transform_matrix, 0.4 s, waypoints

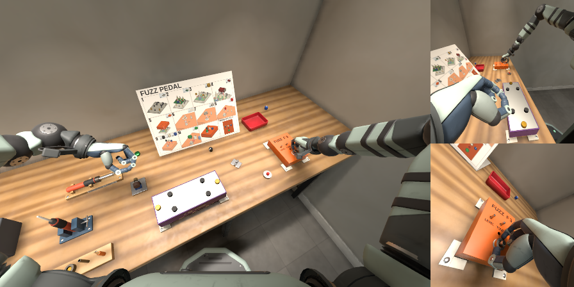R 551 -354 46, 0 0 -100, 100 9 0, 13, tips 16 22 91, 15 58 92, 5 38 60, -8 35 54. L 356 242 232, -56 -51 -66, -66 75 -1, 0, tips 14 -34 90, 16 -42 92, 5 -37 56, -8 -35 50. Base. Head 0 52. Camera 130 0 646, 62 0 -78, 0 -100 0
right matrix: -0.089 0.996 0.000 0.551 0.996 0.089 -0.004 -0.354 -0.004 0.000 -1.000 0.046; gripper: 0.013; thumb: 0.016 0.022 0.091; index: 0.015 0.058 0.092; middle: 0.005 0.038 0.060; ring: -0.008 0.035 0.054
left matrix: -0.500 -0.664 -0.556 0.356 -0.430 0.748 -0.506 0.242 0.752 -0.014 -0.659 0.232; gripper: 0.000; thumb: 0.014 -0.034 0.090; index: 0.016 -0.042 0.092; middle: 0.005 -0.037 0.056; ring: -0.008 -0.035 0.050
base: 0.000 0.000 0.000
head: 0.000 0.900

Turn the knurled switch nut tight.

right matrix: -0.088 0.996 0.001 0.551 0.996 0.088 -0.005 -0.355 -0.005 0.000 -1.000 0.046; gripper: 0.007; thumb: 0.003 0.026 0.090; index: 0.026 0.052 0.091; ring: -0.008 0.034 0.054
left matrix: -0.500 -0.664 -0.556 0.356 -0.429 0.748 -0.507 0.242 0.752 -0.015 -0.659 0.232; thumb: 0.015 -0.037 0.089; index: 0.017 -0.039 0.090
head: -0.002 0.899
